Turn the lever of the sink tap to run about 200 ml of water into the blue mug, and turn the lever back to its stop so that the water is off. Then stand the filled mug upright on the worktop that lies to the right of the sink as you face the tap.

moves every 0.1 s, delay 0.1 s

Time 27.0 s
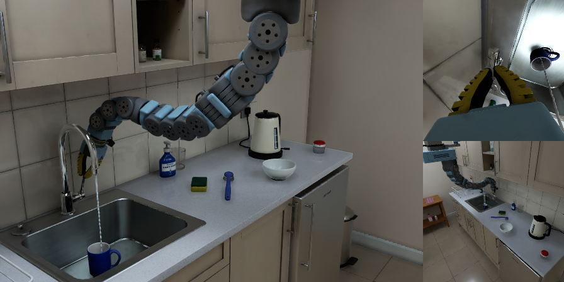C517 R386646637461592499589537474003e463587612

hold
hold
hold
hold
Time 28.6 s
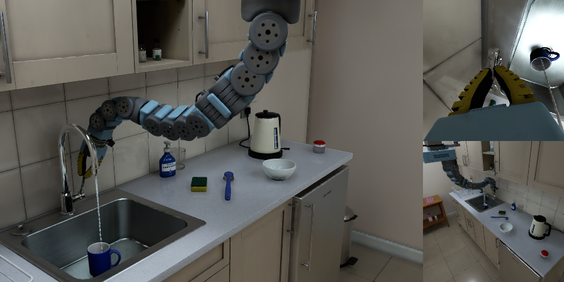C517 R386646637461592499589537474003e463587612

hold
hold
hold
hold
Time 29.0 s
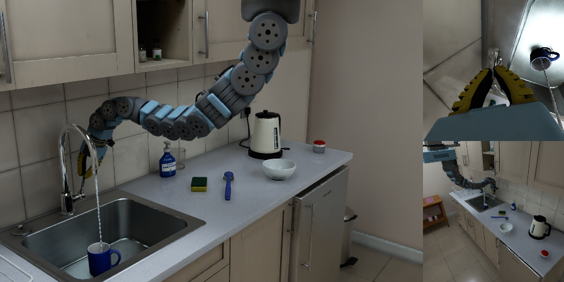C517 R386646637461592499589537474003e463587612

hold
hold
hold
hold
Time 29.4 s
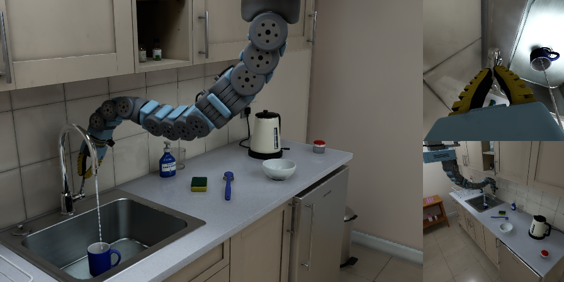C517 R386646637461592499589537474003e463587612

hold
hold
hold
hold
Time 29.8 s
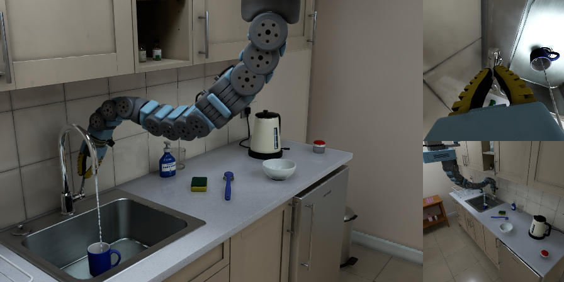C517 R386646637461592499589537474003e463587612

hold
R505503497
R499502502
R491501509
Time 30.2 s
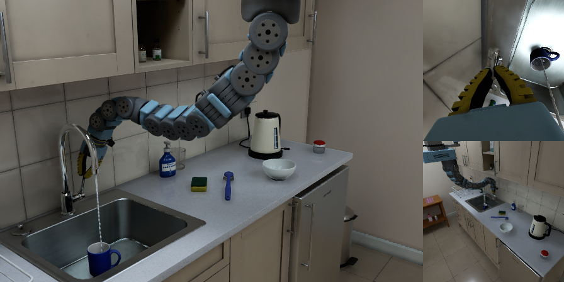C517 R386646637462592498589537474003e461586612

R483499516500501500500
R477498520
R481499517
R487500512
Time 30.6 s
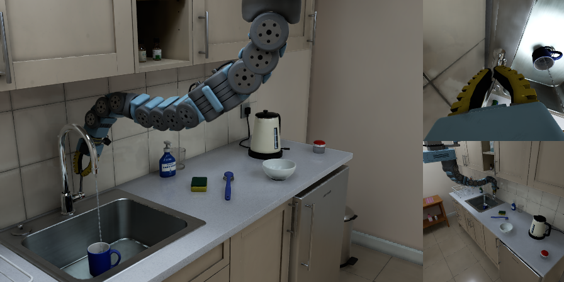C517 R380645641464593497590534473005e451576613

hold
R491499509
hold
hold
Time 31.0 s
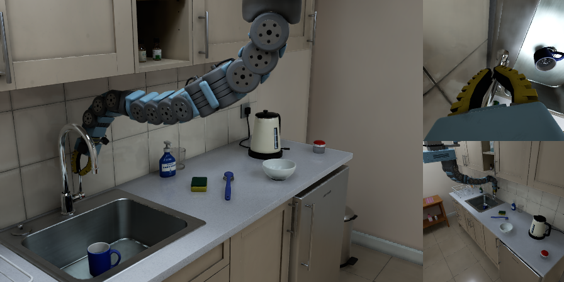C517 R380646641464593497590534473005e450576613

R494499507
R497499505502500502534
R497500504
hold
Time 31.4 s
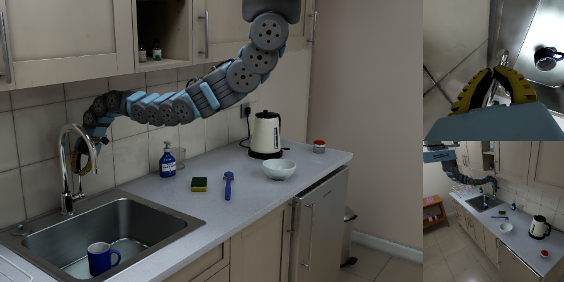C517 R379645642463593498590535474012e452578613

hold
hold
R500500500500500500500
R501498499
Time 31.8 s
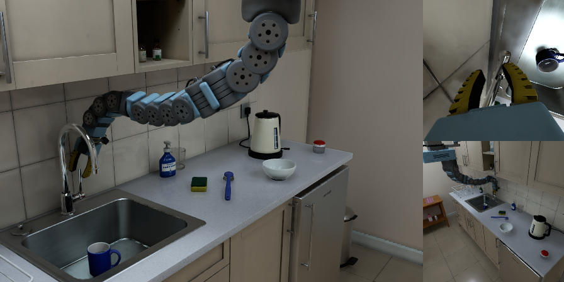C517 R379645642462593498590536474041e451577613

R505488497499502501500
R511481492498505502500
R517485485496508503500
R520494479494510504500
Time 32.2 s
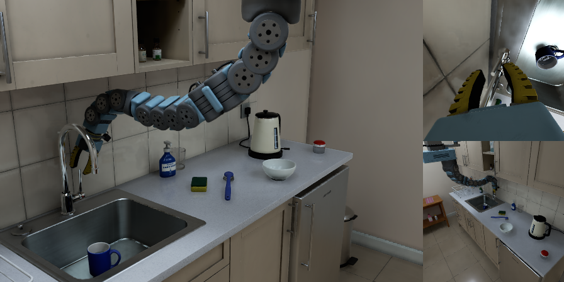C517 R382639640460592499587537468041e460583613

R523503476492512504500
R524509472490514505500e541526499
R525515470490515505500e542527496
R525519470490514505540
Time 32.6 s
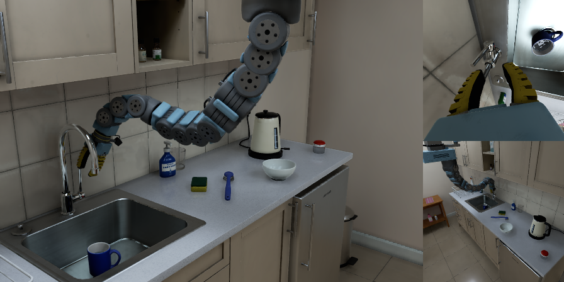C517 R393641629454589497577538448041e478594613

R524523471489514505540
R523525473488514505540
R522529474488514505532
R520533476488514504500
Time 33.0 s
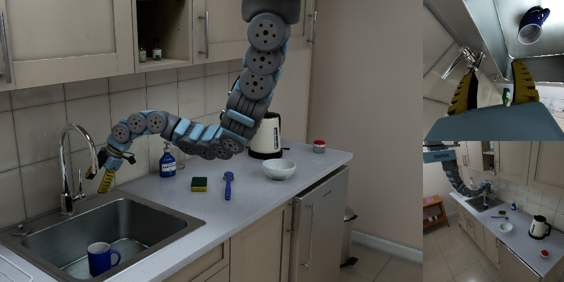C517 R403651616447584494560533427089e494607607

R517537479489514504500
R514540483490514505500
R512540486490514505500
R511538487491515504500
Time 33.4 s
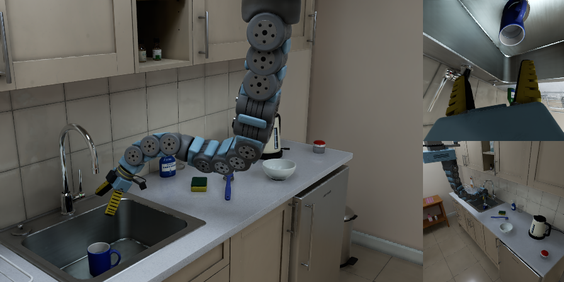C517 R410668608440580493541523412092e505620597

R510535488491515504500
R510532488491515504500
R512529489491515505500
R512526487491515505500
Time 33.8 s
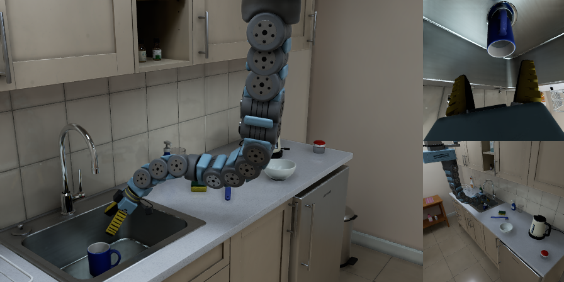C517 R414683603434575496518511402092e512629588

R511523488492514504500
R508517491494511504500
R507512494496507502500
hold
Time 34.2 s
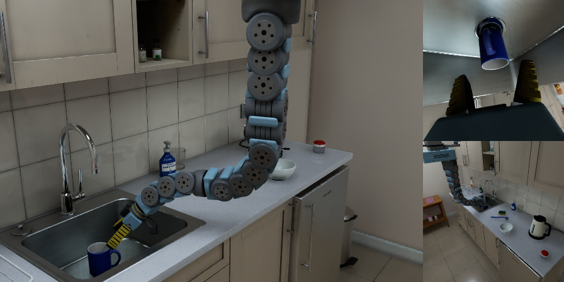C517 R418692598430571501500501400092e517634579

hold
hold
R490511499
R480521499
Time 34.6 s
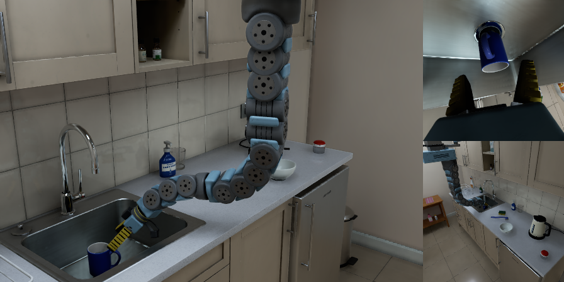C517 R418693598429571501498500400092e515634579

R473523499
R475524499
R480521499
R486514500
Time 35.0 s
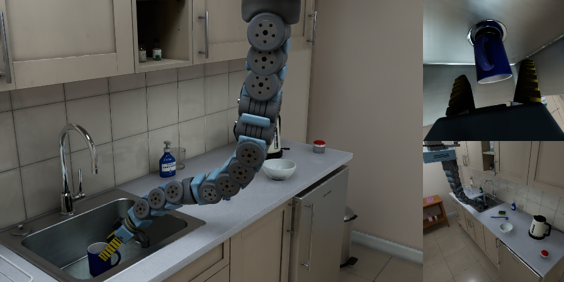C517 R408704597429571501499500400092e502634580

R493507501
hold
hold
R501501500500500500460
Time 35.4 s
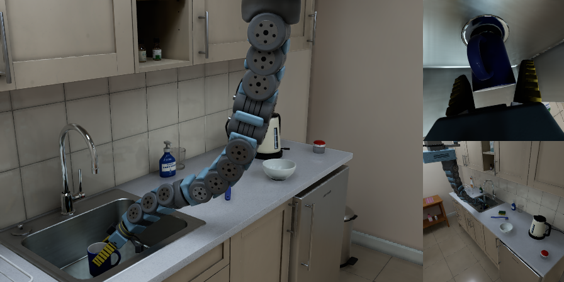C517 R405706597429571501498500400092e499634580

R500500500500500500460
R500500500500500500460
R500500500500500500490
R499499501500500500490
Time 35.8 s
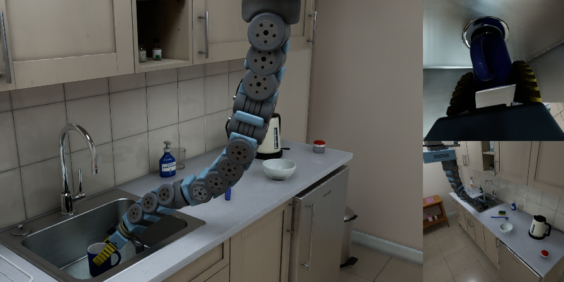C517 R405707597429571501498500400074e499634580

R499499500500500500490
R500499500
hold
hold
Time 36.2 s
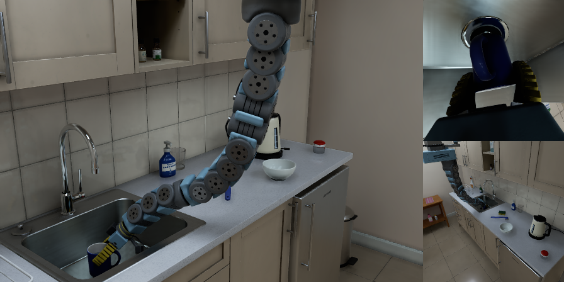C517 R405707597429571501498500400074e499634580

hold
hold
hold
hold
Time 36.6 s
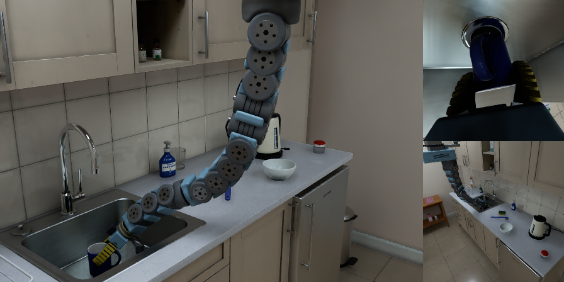C517 R405707597429571501498500400074e499634580

R499498501
hold
hold
hold
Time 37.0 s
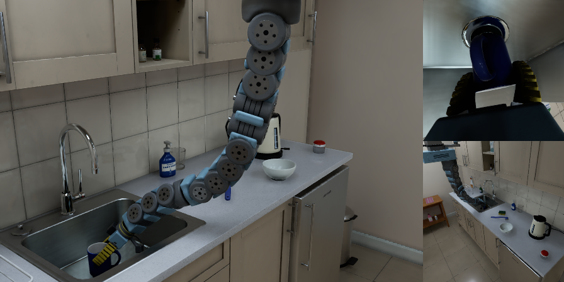C517 R405706597429571501498500400074e499634581

R500487501
R500474503
R501464510500502501500
R503460516500503501500
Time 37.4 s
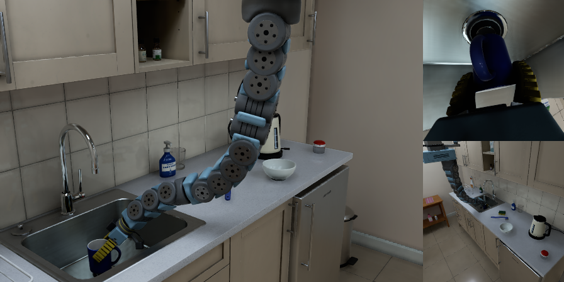C517 R405699598430571501498500400074e502632581

R507461522500504501500
R508462526500506501500
R508464530500507501500
R509466533500507501500
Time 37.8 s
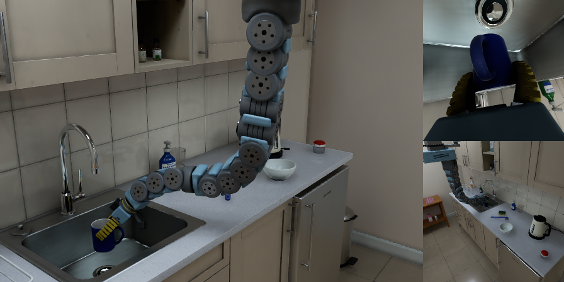C517 R409683608430571507490500400074e508629585

R511470536500507500500
R511469538501508501500e508490518
R512471538501509501500
R512472538500509501500
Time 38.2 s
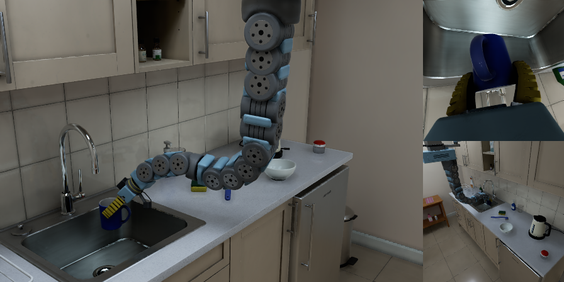C517 R414669623431571515479500402074e512625592

R512472538500509500500
R513474539500509500500
R516478539500510500500
R519482540500511500500
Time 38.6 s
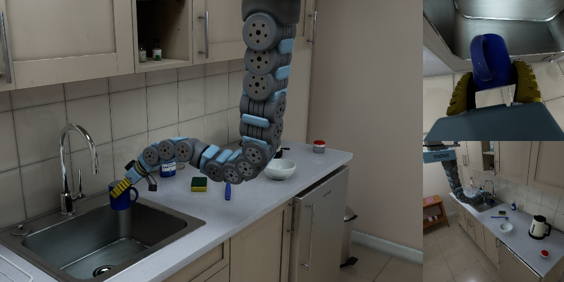C517 R420658640434571524466500406074e513620598

R522487540501512501500
R524492540501513501500
R525495540500513500500
R525496540500513500500
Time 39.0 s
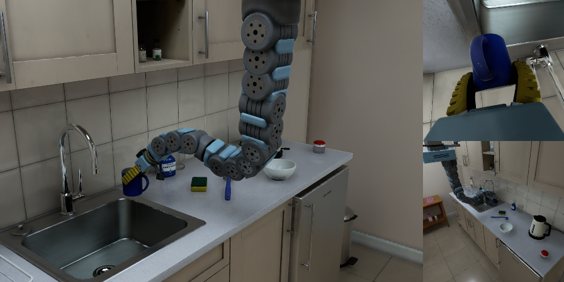C517 R430654657439571536449500414074e517619603

R525498541501513500500
R525500540501513500500
R525502539500512500500
R525506537500512500500
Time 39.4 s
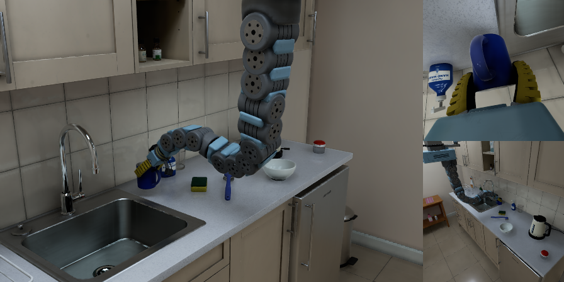C517 R441654675447571547434500425074e519618609

R523512532500511499500
R518516525500508499500
R511514517501505500500
R507513509500503500500
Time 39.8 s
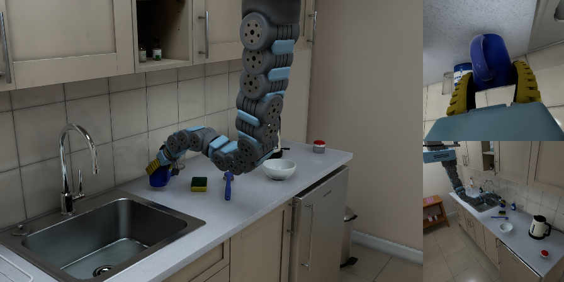C517 R450660688454571554424500435074e519619612

R503511503
R500506501500501500500
R499502500
hold
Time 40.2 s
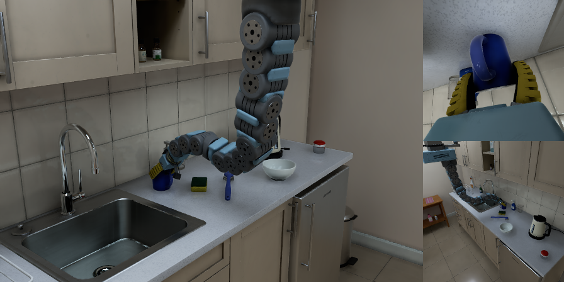C517 R451664690455571555422499437074e519620612

hold
R501502500501500500513
hold
R500501500500500500500
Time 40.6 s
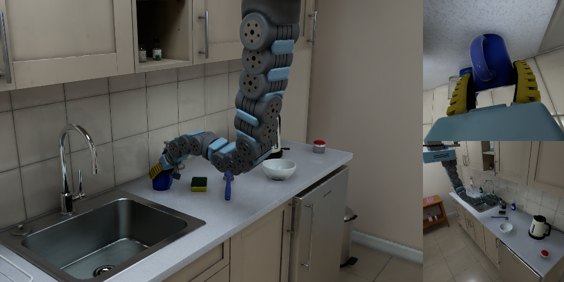C517 R451665690455570555422500437090e519620612

hold
R504497495
R511492487
R519490477
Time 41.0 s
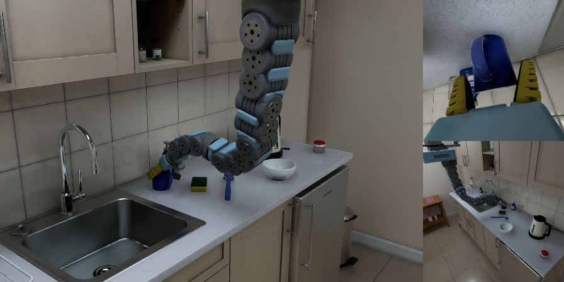C517 R452664688455571555422500437092e521620610

R525492469
R530496464
R530499463
R528502465
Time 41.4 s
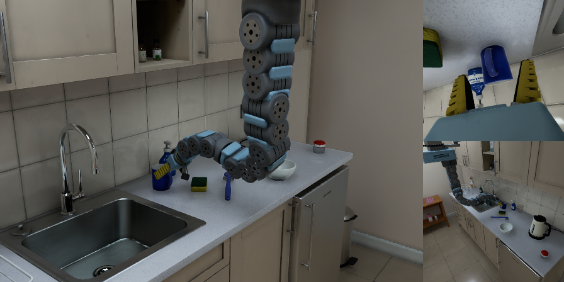C517 R462660677455570555422500437092e531622601

R524504470e528502476
R516503480
R507502490
hold
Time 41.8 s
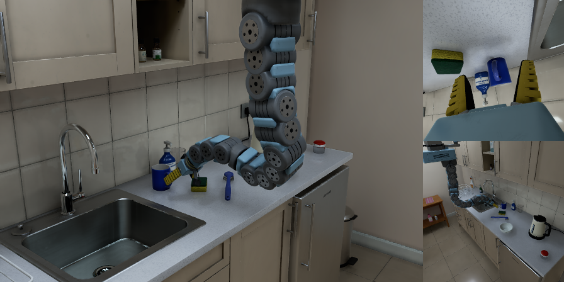C517 R472660663455570555422500437092e543623589

hold
hold
hold
hold
